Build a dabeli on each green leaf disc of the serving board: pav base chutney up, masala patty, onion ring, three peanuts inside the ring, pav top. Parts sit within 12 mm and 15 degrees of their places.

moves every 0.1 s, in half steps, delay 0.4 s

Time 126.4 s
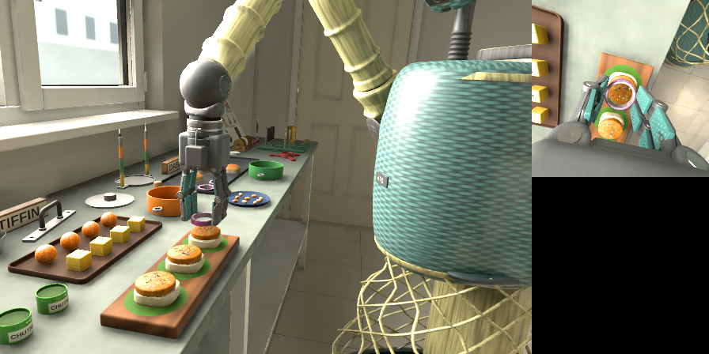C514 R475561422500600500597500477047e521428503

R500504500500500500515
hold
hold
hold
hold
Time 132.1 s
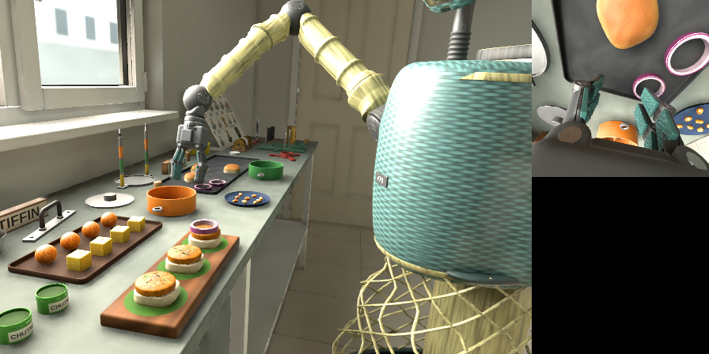C514 R446571527493595469597500478063e523445609

R516500501517500495500
R508500500509500498500
R502500500
hold
hold
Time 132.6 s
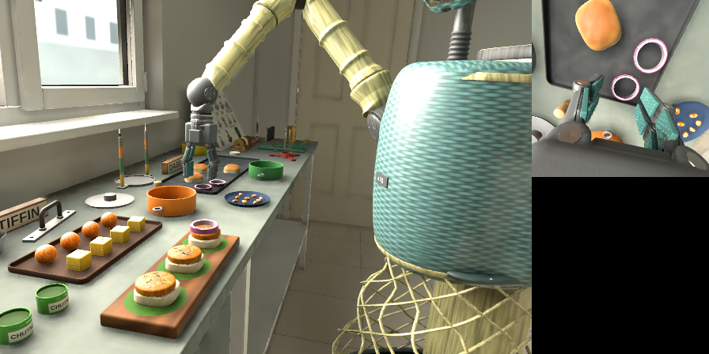C514 R456569527499600498597500478063e524428581

hold
R504514501
R505526503
R504530503
R502526500
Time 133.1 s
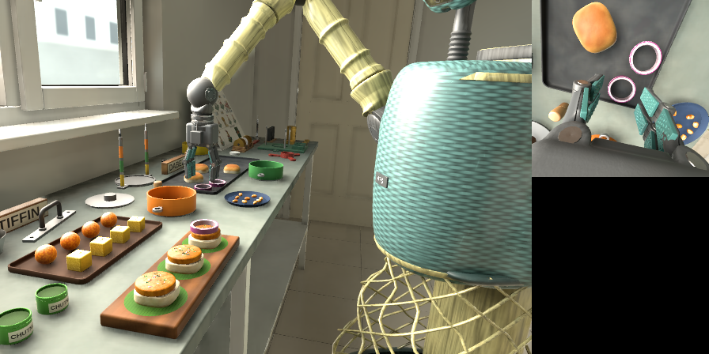C514 R456569527500600500597500477063e524427580

R500516498
R500508500
R500502500
hold
R500500500500500500483
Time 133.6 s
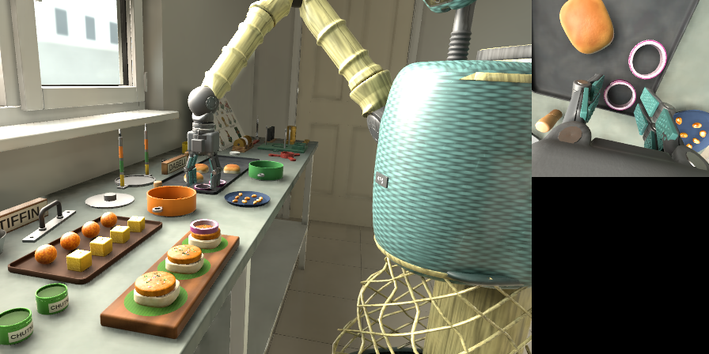C514 R457576527500600500597500478063e520429578

R500500500
hold
hold
hold
hold
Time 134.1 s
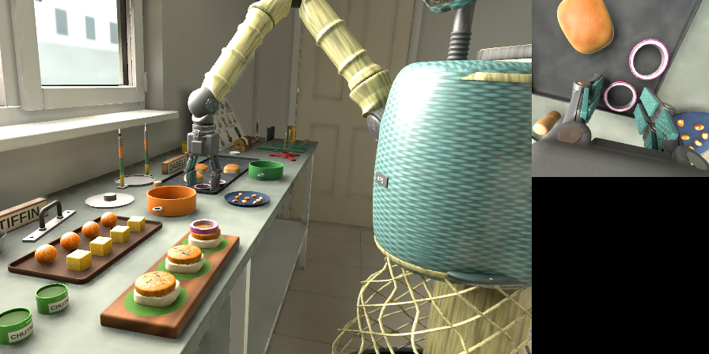C514 R457576528500600500597500477056e520429578

R501482496500500500496
R502460492
R504436482500498500500
R504424468500496500500
R505420446500494500500
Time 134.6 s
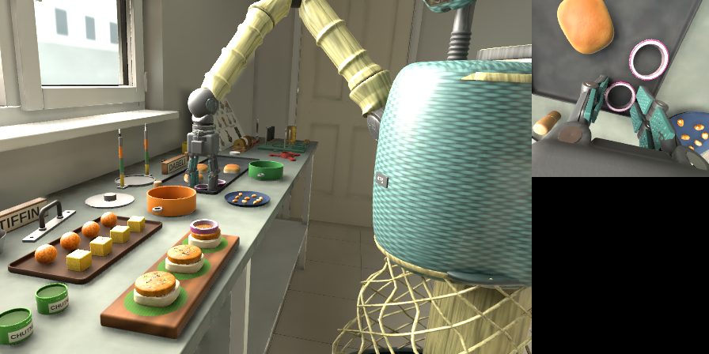C514 R457576528500600500597500477048e520429578

R507424428500494500500
R508440412500492498500
R510458400500488498500
R511480388500486500500
R513494378498486500500
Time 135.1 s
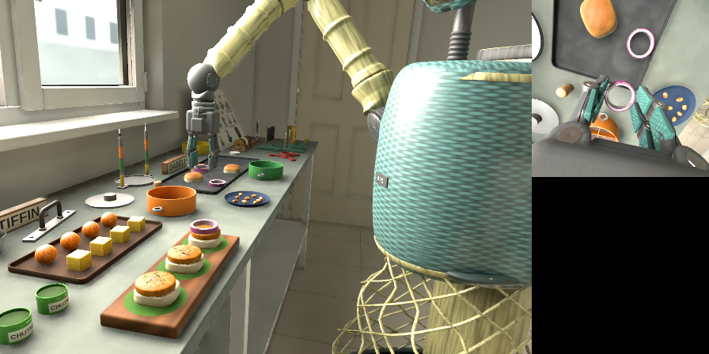C514 R458558519500600500598500481048e528424578

R512500372498484500500
R512502370498482500500
R515504368498482500500
R515504368498484500500
R513510368498484502500
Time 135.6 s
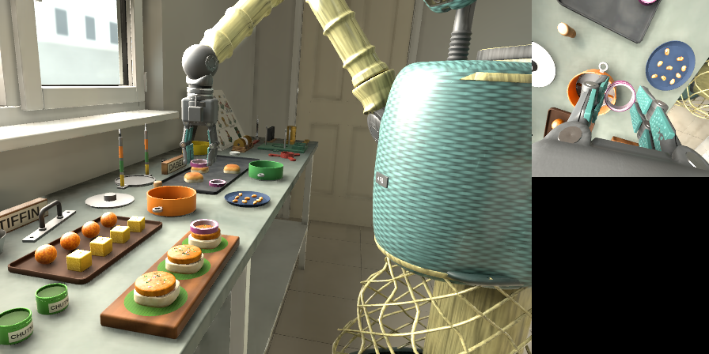C514 R461550489500600501600500492048e526420562

R512516370498482502500
R512522370498482500500
R512524370498484500500
R512526372498484500500
R512524372498484502500
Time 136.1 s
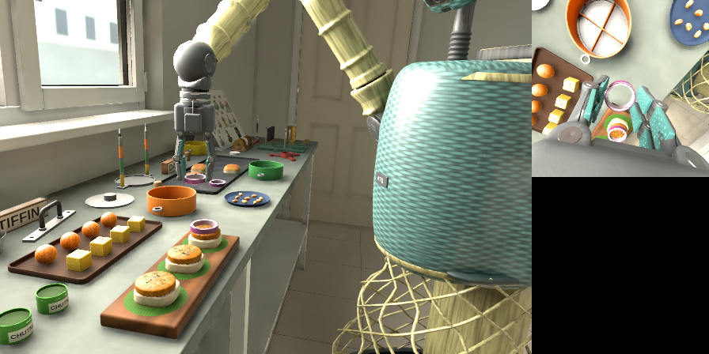C514 R464551454500600501600500508048e518423538

R512524380498486502500
R512522390498488500500e469552434
R508518410498490500500e467552452
R504514429498492502500e480538457
R504508450498494502500e488528471
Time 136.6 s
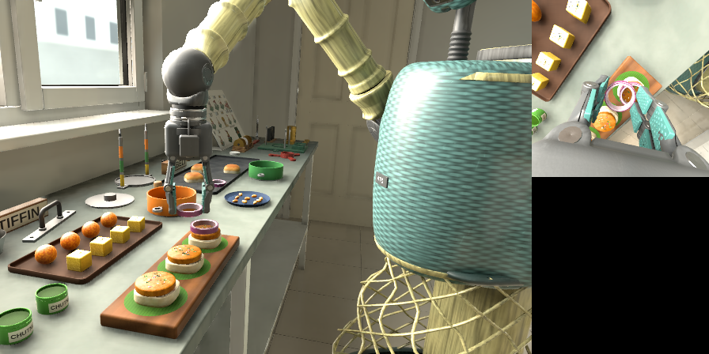C514 R468558416500600501597500524048e511435507

R505504466e487522483
R501504486
hold
hold
hold
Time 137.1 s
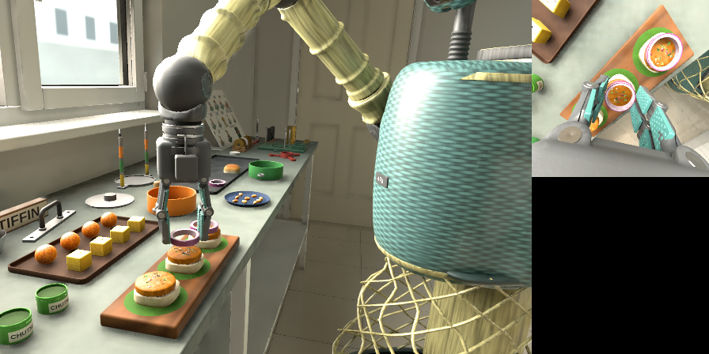C514 R470561399500600500595500531048e506444498

hold
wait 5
R500508502
R502516502
R502518500
R500512498
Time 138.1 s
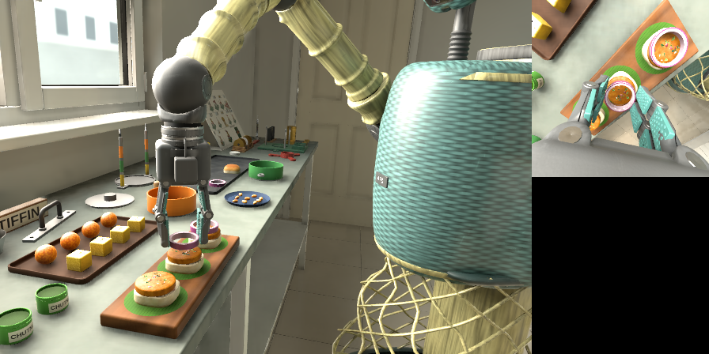C514 R470561398500600500595500531048e505445497

R500508500
R500504500500500500514
R500502500
hold
hold
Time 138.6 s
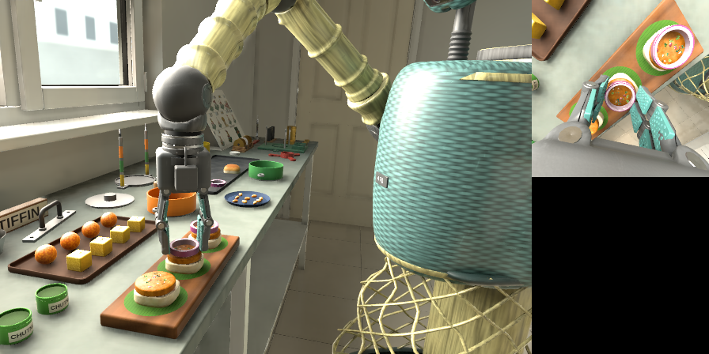C514 R470564398500600500595500531048e504447496

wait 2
R501482504500498500500
R500464512
R500454529500496500500
R499456547500492500500
R497468565500488500500
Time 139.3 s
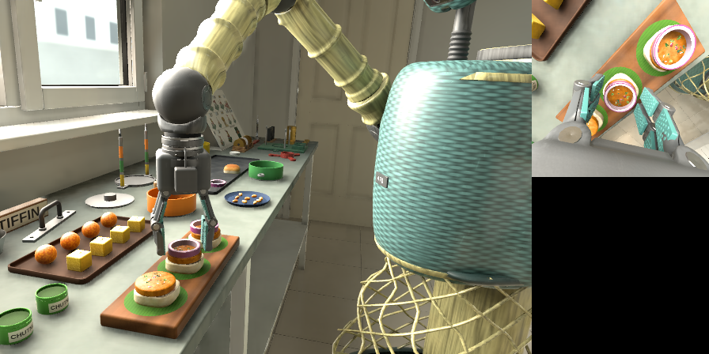C514 R470565399500600500595500531062e504446497

R496480581500486500500
R496488601500482498500
R494492617502476498500
R494494627502472500500
R496492630500472500500
